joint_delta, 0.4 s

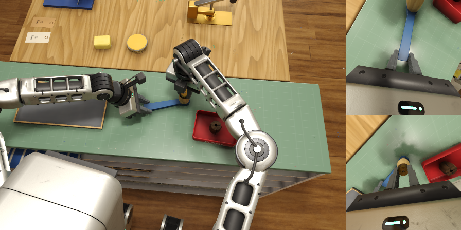R joints 103 11 -98 60 -76 91 -119, 546 -58 71, 0 0 -100, -22 -98 0, 23. L joints 107 38 -114 103 102 -43 -3, 488 57 17, 24 -47 -85, -89 -45 0, 27. Torso joints 353. Base. Camera 140 -127 843, 38 10 -92, 26 -97 0

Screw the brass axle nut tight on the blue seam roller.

R514497473499524488969477 L501500500500500500500473
